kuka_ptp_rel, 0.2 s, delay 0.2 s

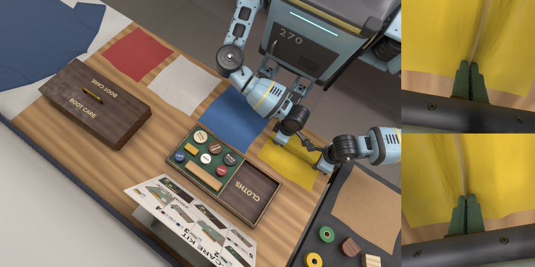R joints 89 -7 -97 81 -109 82 1, 372 125 13, 0 1 -100, 100 0 0, 2. L joints 90 64 -99 119 69 -72 -32, 379 308 13, 0 1 -100, -100 0 0, 2. Torso joints 466. Base. Camera 926 45 969, -37 -19 -91, -56 82 6

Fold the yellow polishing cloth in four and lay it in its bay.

R: PTP_REL {A1 1.51, A2 0.32, A3 1.29, A4 1.38, A5 1.23, A6 1.49, A7 0.45}
R: GRIP(0.0)
L: PTP_REL {A1 1.55, A2 0.70, A3 1.33, A4 1.38, A5 1.89, A6 -2.19, A7 -0.13}
L: GRIP(0.0)
